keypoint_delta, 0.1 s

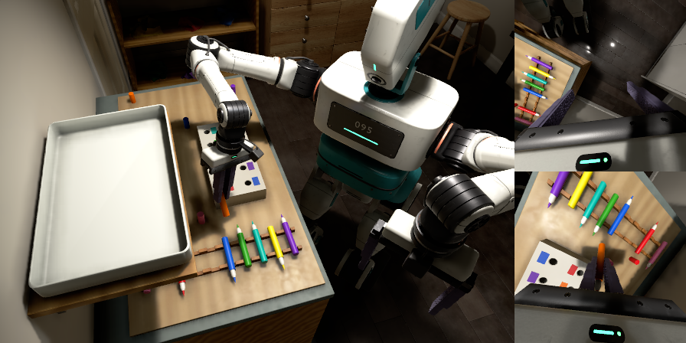R -94 810 585, -17 97 -18, -75 -25 -62, 17. L 263 649 269, 0 100 0, 79 0 -61, 128. Base. Camera 929, 0 77 64, 100 0 0

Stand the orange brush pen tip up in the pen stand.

R510492509469495521495504540 L500500500
